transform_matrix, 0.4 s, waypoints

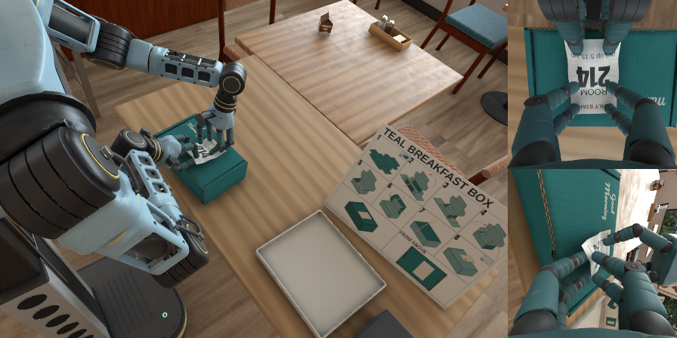R 360 60 118, 75 12 -65, 64 10 76, 3, tips 18 -12 130, 19 7 129, -19 7 129, -19 -11 131. L 434 71 106, -29 -4 -96, -16 99 0, 35, tips 19 26 131, 19 -25 131, -19 -27 131, -19 26 131. Base. Camera 93 -506 899, 40 45 -80, 83 -55 11
right matrix: -0.155 0.641 0.751 0.360 0.988 0.100 0.118 0.060 0.000 0.761 -0.649 0.118; gripper: 0.003; thumb: 0.018 -0.012 0.130; index: 0.019 0.007 0.129; middle: -0.019 0.007 0.129; ring: -0.019 -0.011 0.131
left matrix: -0.944 -0.157 -0.291 0.434 -0.150 0.988 -0.044 0.071 0.294 0.002 -0.956 0.106; gripper: 0.035; thumb: 0.019 0.026 0.131; index: 0.019 -0.025 0.131; middle: -0.019 -0.027 0.131; ring: -0.019 0.026 0.131
base: 0.000 0.000 0.000

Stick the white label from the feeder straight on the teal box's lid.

right matrix: -0.159 0.635 0.756 0.346 0.987 0.100 0.124 0.058 0.004 0.766 -0.643 0.119; gripper: 0.013; thumb: 0.019 -0.015 0.131; index: 0.019 0.015 0.131; middle: -0.019 0.015 0.131; ring: -0.019 -0.016 0.131
left matrix: -0.942 -0.159 -0.295 0.433 -0.152 0.987 -0.047 0.072 0.298 0.001 -0.954 0.096; index: 0.019 -0.026 0.131; middle: -0.019 -0.032 0.133; ring: -0.019 0.022 0.132
